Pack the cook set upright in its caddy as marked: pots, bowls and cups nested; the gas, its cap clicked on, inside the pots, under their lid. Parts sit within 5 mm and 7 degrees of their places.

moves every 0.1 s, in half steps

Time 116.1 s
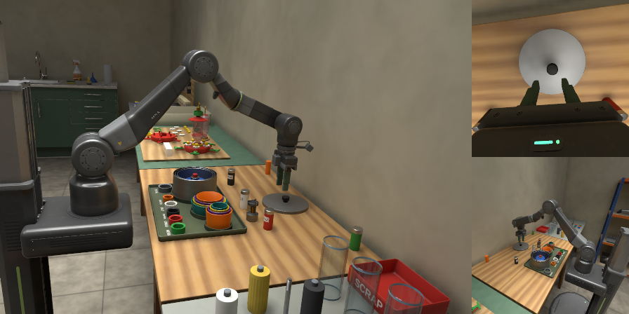C516 R552618559499600500528500404045e473513545

R521518497
R509512498
hold
hold
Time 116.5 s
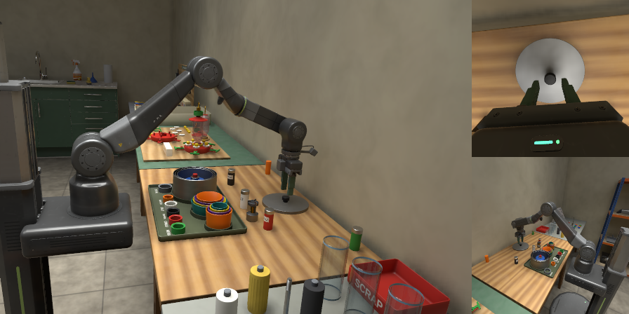C516 R556621559500600500529500404045e476517545

R497500500
hold
hold
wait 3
R497496500
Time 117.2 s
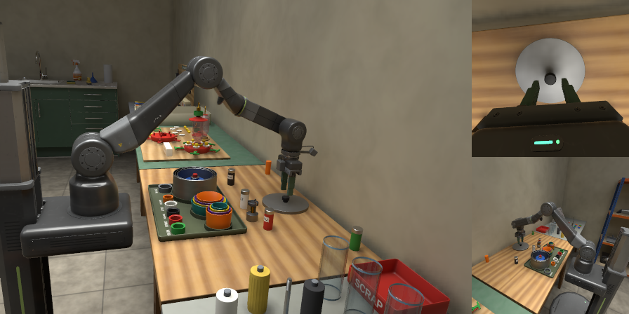C516 R555622559500600500529500404045e476517545

hold
hold
hold
R500514500
R500530500
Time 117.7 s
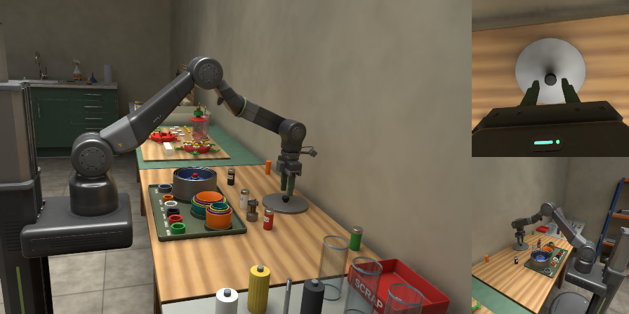C516 R555623559500600500529500404045e476517545

R499534498
R499528498
R499518498
R497510500
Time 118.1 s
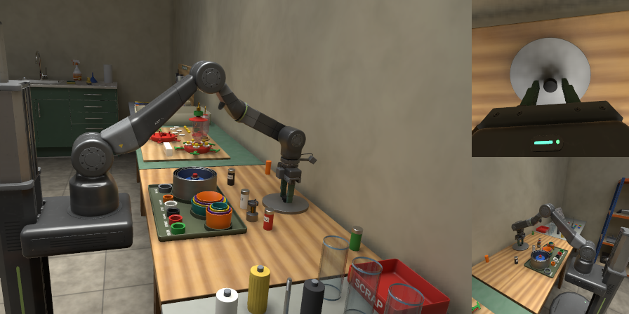C516 R556629559500600500529500404045e478520546

R497504500
hold
R499498498500498500460
R499498498500498500460
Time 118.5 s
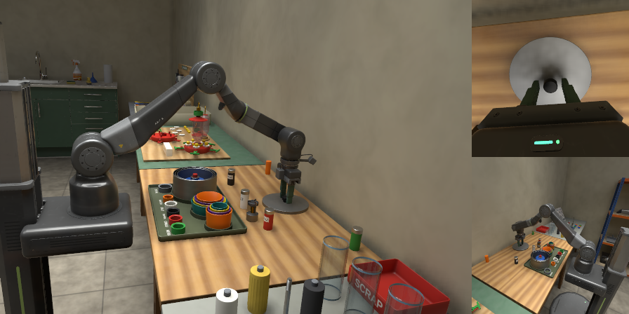C516 R555630559500600500530500405045e478520546

R499498498500500500460
R497498500500500500461
hold
hold
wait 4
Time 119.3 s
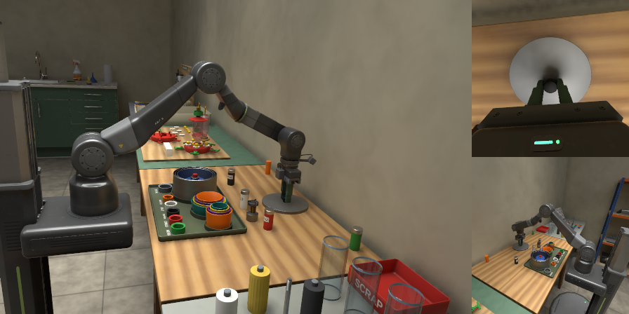C516 R555630559500600500530500405027e478520546

R499476498
R496452501
R480428501
R462414502
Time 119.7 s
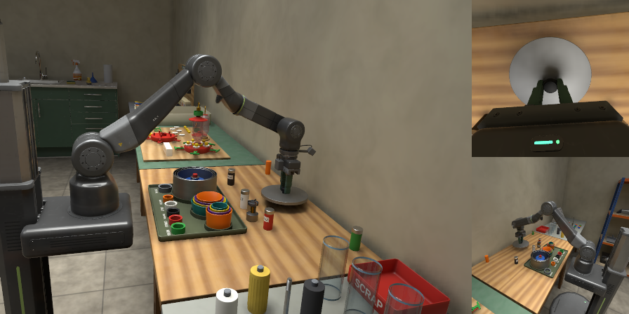C516 R554621559500600500530500405027e475515545

R440416504
R423430506
R409444508
R403454507
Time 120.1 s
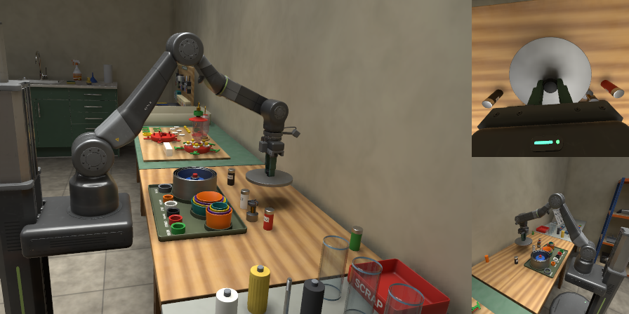C516 R536604561501600500530500405027e460500543

R400464507
R399472508
R396476508
R395480507
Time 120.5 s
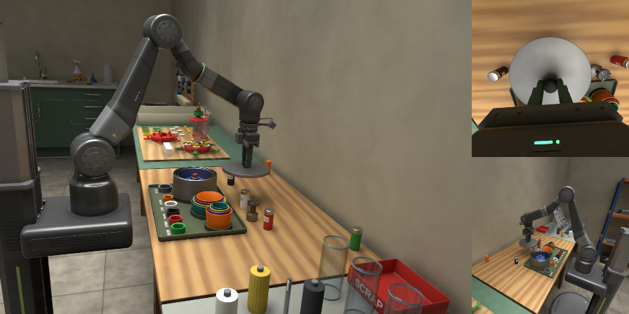C516 R514599563501600500530500405027e443488541

R393486508
R394492509
R395496507
R395500507
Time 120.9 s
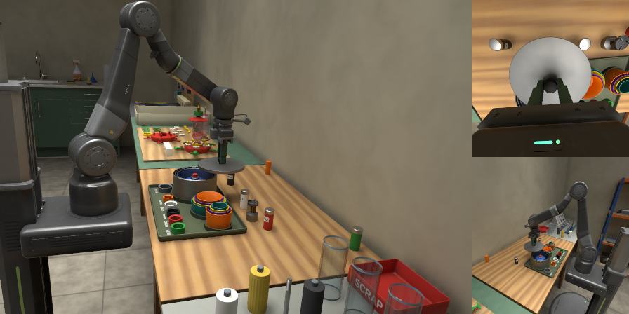C516 R491598565501600500530500405027e427480537

R396506508
R400512507
R422516504
R446518502
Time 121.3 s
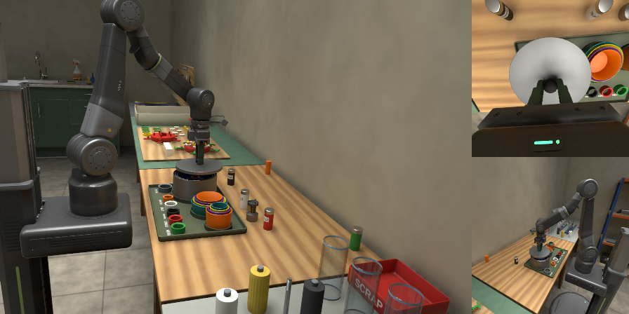C516 R473600566501600500530500405027e416477534

R472516501
R487512501
hold
hold
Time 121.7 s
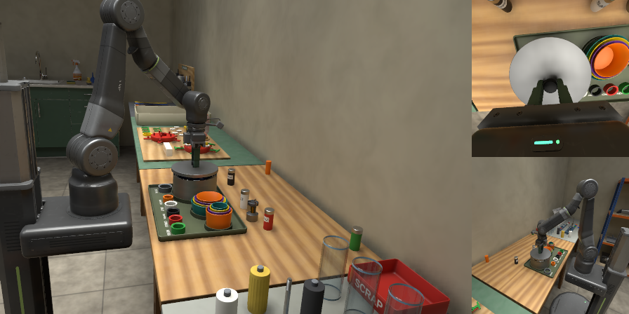C516 R469603567500600500530500405027e415477534

hold
hold
hold
R502500499
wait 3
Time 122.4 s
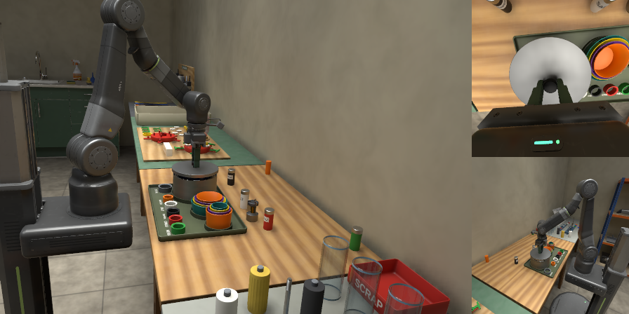C516 R470603567500600500530500405027e415477534

R499512498
R499526498
R499526498
R499516498500500500510
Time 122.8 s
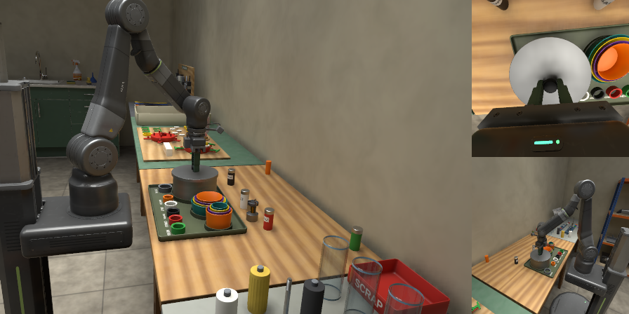C516 R470608566500600500530500405027e418478537

R499506498
hold
hold
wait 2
R500478500
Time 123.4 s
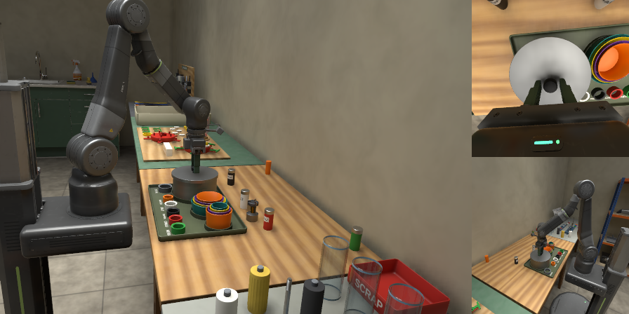C516 R469608566500600500530500405037e418478538

R503456497
R514448485500502500500
R530452471500502500518
R557466453500502500500
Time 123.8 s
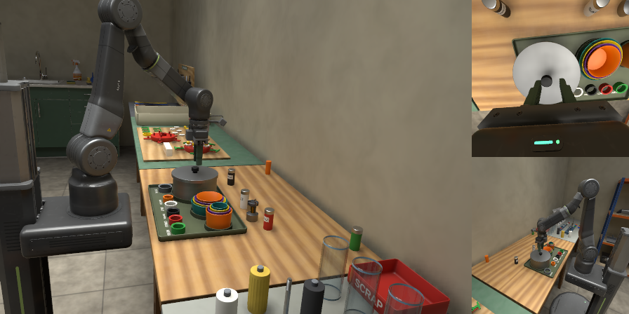C516 R473598564500600500529500404037e414476531

R575484437500504500500
R583498431500504500500
R584506429500504500500
R584514429499504498500
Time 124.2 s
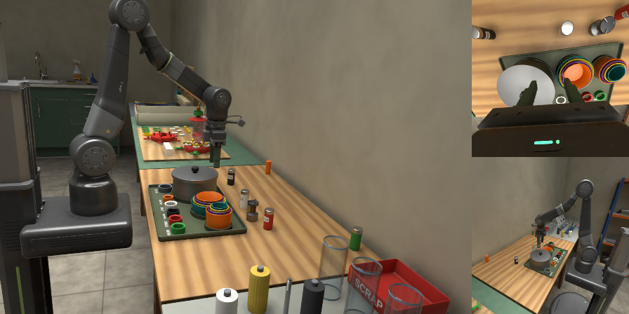C516 R488597551500600500527500404055e423478530

R584518429499504498500
R583522431499504498500
R583526431499504498500
R580532433499504498500
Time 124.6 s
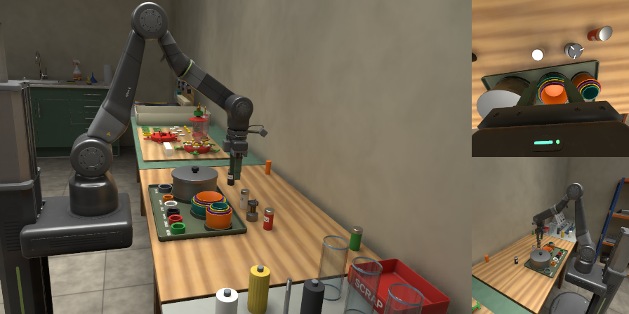C516 R508602534500600500523500403055e438483528

R575538437
R560538450500502500500
R539534466
R518524481499502498500
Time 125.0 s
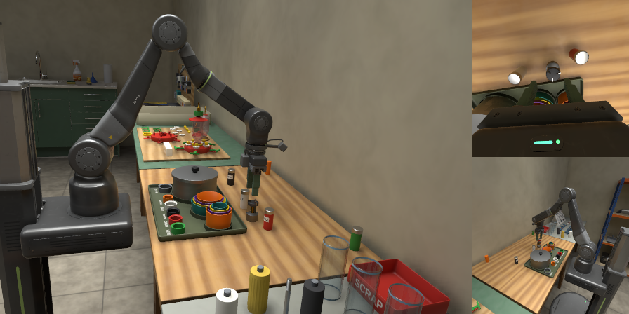C516 R522610523499600500522501402055e452490526

R505514493
R502506499
hold
hold
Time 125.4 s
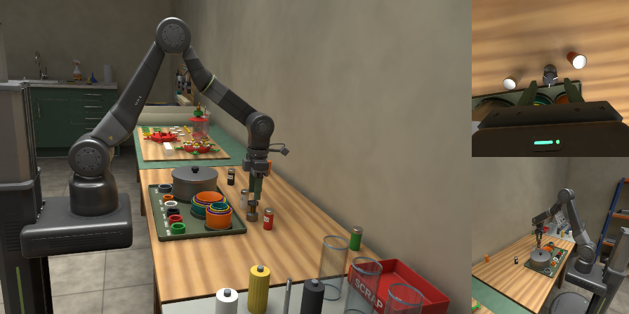C516 R523612522500600500521500402055e454491526

hold
hold
hold
R496498501
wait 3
R497516500
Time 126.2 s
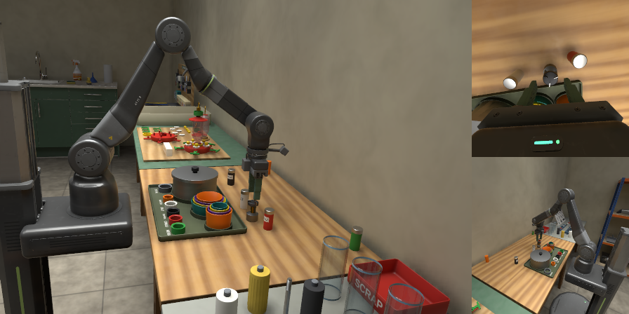C516 R523612523500600500521500402055e454491526

R497534500
R497542500
R497536500
R497526500
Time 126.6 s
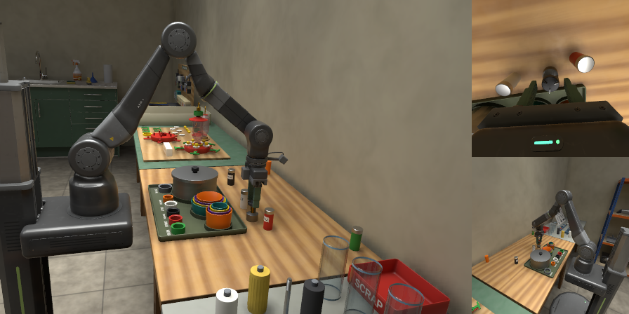C516 R522620523500600500521500402055e458494527

R500514500
hold
R497500500
R497500500502500499460
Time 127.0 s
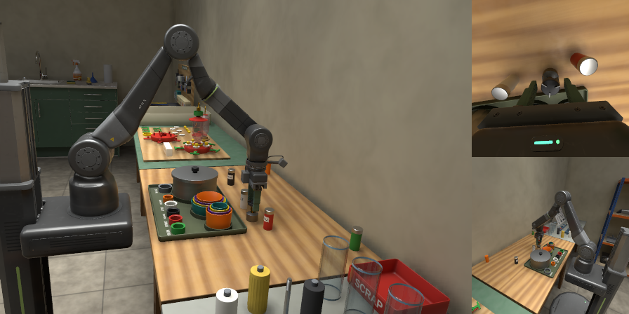C516 R522622523500600500521500402055e460495527

R497500500502500499460
R497498500500500500460
hold
R500498500500500500460
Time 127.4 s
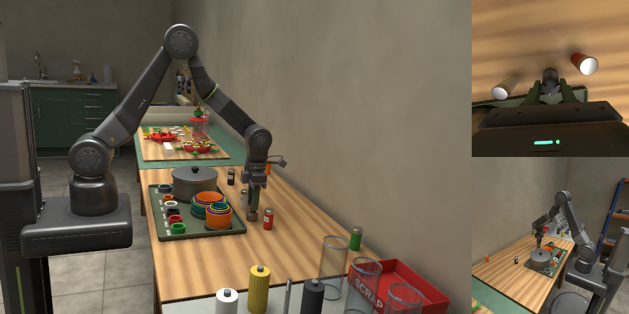C516 R522622523500600500521500402035e459495527

R500498500500500500490
R497498500500500500490
R497498500500500500490
hold
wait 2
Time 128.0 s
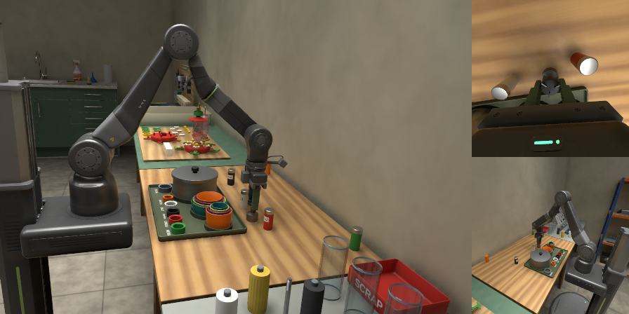C516 R522622523500600500521500402035e460495527

hold
R496478501
R490454506
R469436519
R445428532500502500500
